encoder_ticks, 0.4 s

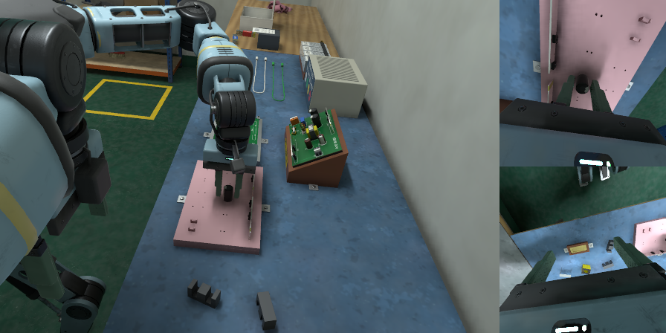R joints 125 47 -69 137 -67 103 -86, 317 -181 221, 0 0 -100, 0 100 0, 110. L joints 120 39 -105 110 -93 77 -19, 467 168 26, 0 0 -100, -100 1 0, 31. Torso joints 394. Base. Camera 499 -446 545, 2 81 -59, 99 5 9
3471,2588,1258,3612,1285,3224,1066,110,3410,2495,855,3301,986,2921,1828,31,394,0,0,2048

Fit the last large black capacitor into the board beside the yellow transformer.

3471,2588,1258,3612,1285,3224,1066,110,3407,2495,854,3300,984,2919,1828,17,394,0,0,2048
